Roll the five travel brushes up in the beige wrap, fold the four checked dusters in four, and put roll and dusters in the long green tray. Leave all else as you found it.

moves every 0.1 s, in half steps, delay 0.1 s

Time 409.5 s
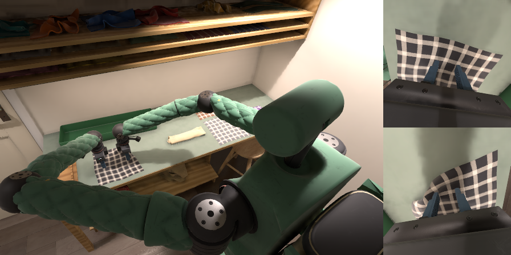C543 R413758454501600500544500410038e532656464 L382758439500600500456500590039e387642326

R501516498 L503514500
R501512498 L503512500
Re480520477 L503506500
hold
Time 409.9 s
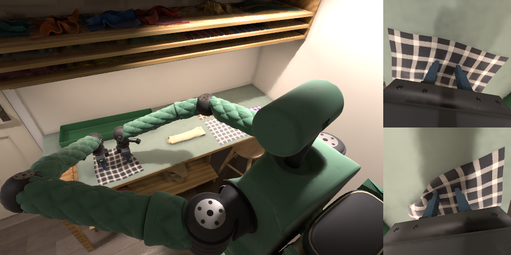C543 R413762453500600500544500410038e531659463 L382762439500600500456500590039e388644327

L501498498500500500497
hold
R501498498499500502497
R501498498499500502490
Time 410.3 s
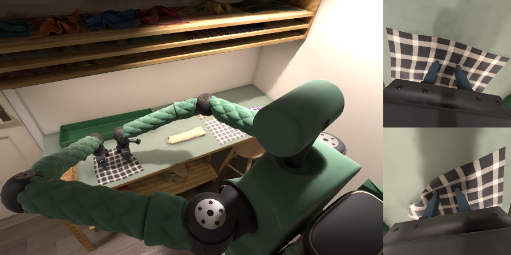C543 R413762453500600500544500410038e531659462 L382762439500600500456500590036e388644328

R504498498500500500490
R504498498500500500509
hold
L501498498499500502503
